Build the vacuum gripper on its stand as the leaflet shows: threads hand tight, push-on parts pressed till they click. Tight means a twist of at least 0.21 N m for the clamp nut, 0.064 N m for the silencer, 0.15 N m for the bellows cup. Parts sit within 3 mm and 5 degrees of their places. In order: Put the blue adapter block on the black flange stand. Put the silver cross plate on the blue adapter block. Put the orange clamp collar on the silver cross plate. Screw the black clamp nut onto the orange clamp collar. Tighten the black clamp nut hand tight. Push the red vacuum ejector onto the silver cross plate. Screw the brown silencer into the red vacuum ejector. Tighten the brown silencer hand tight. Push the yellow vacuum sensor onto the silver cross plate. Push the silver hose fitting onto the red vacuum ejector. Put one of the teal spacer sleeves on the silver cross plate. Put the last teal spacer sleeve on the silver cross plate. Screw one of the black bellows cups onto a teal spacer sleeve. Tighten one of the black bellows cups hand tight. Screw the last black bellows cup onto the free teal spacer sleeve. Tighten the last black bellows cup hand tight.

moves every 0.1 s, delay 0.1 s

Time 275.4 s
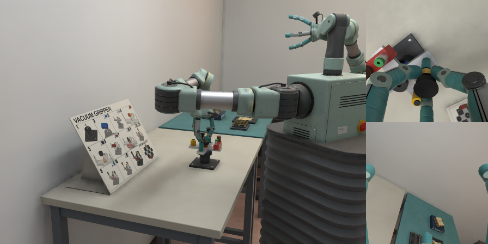C513 R624489665409507541540488591142t500418647i571541647m429541647e713540665 L518595592500600500457500410016t500515646i514492646m486491646e488543529

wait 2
L501500499t500491496i488506494m512508494
L501501499t500489495i485508492m515510492
L501503499t500488494m515510491
L500503499
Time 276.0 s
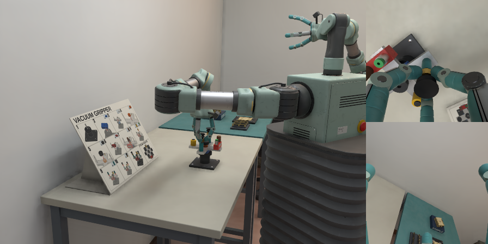C513 R624489665409507541540488591142t500418647i571541647m429541647e713540665 L518595592500600500457500410015t500514646i514492646m485492646e488543529

Lm516509491
L500501499500504500500
L500501499500525500500
L500501499500548500500
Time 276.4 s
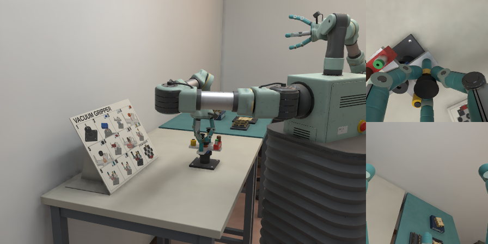C513 R624489665409507541540488591142t500418647i571541647m429541647e713540665 L518596592500600500451500413015t500514646i513492646m485492646e488543529

L500501499500567500500
L499501500500575500500
L500501500500578500500
L500501500500578500500e501487502
